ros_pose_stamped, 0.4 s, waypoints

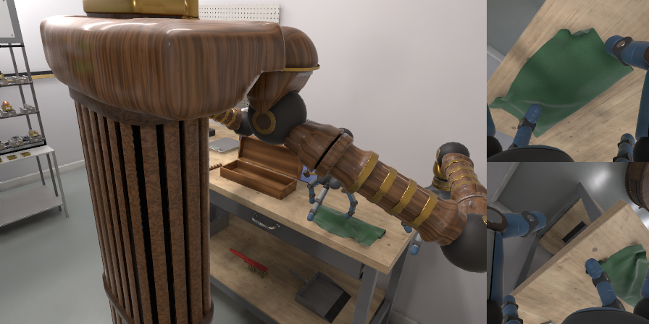R 612 -476 101, -1 1 -100, -8 100 1, 84, tips 0 -52 179, 146 0 158, 0 52 179, -146 0 158. L 567 -142 69, -1 1 -100, -8 100 1, 130, tips 0 75 179, 146 0 157, 0 -75 179, -146 0 158. Base. Camera -436 -684 724, 64 66 -40, 73 -69 3
right_pose: {position: {x: 0.6122, y: -0.4763, z: 0.1014}, orientation: {x: 0.038, y: -0.999, z: -0.004, w: 0.003}}
right_gripper: {position: 0.0840}
right_thumb: {thumb_x: 0.0000, thumb_y: -0.0518, thumb_z: 0.1792}
right_index: {index_x: 0.1460, index_y: 0.0001, index_z: 0.1575}
right_middle: {middle_x: 0.0001, middle_y: 0.0517, middle_z: 0.1786}
right_ring: {ring_x: -0.1456, ring_y: -0.0001, ring_z: 0.1580}
left_pose: {position: {x: 0.5666, y: -0.1417, z: 0.0689}, orientation: {x: 0.038, y: -0.999, z: -0.006, w: 0.005}}
left_gripper: {position: 0.1303}
left_thumb: {thumb_x: 0.0000, thumb_y: 0.0749, thumb_z: 0.1792}
left_index: {index_x: 0.1462, index_y: 0.0000, index_z: 0.1574}
left_middle: {middle_x: 0.0003, middle_y: -0.0750, middle_z: 0.1786}
left_ring: {ring_x: -0.1460, ring_y: 0.0000, ring_z: 0.1576}
base: {forward: 0.0000, left: 0.0000, turn_left: 0.000}

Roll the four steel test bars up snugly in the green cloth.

right_pose: {position: {x: 0.6150, y: -0.4832, z: 0.1024}, orientation: {x: 0.040, y: -0.999, z: -0.001, w: -0.002}}
right_gripper: {position: 0.0845}
right_thumb: {thumb_x: 0.0000, thumb_y: -0.0519, thumb_z: 0.1792}
right_index: {index_x: 0.1453, index_y: 0.0001, index_z: 0.1581}
right_middle: {middle_x: 0.0001, middle_y: 0.0518, middle_z: 0.1785}
right_ring: {ring_x: -0.1461, ring_y: -0.0001, ring_z: 0.1579}
left_pose: {position: {x: 0.6024, y: -0.1843, z: 0.0615}, orientation: {x: 0.038, y: -0.999, z: -0.003, w: 0.001}}
left_gripper: {position: 0.1301}
left_thumb: {thumb_x: 0.0000, thumb_y: 0.0750, thumb_z: 0.1791}
left_index: {index_x: 0.1461, index_y: 0.0000, index_z: 0.1575}
left_middle: {middle_x: 0.0003, middle_y: -0.0753, middle_z: 0.1791}
left_ring: {ring_x: -0.1459, ring_y: 0.0000, ring_z: 0.1577}
base: {forward: 0.0001, left: -0.0005, turn_left: -0.001}
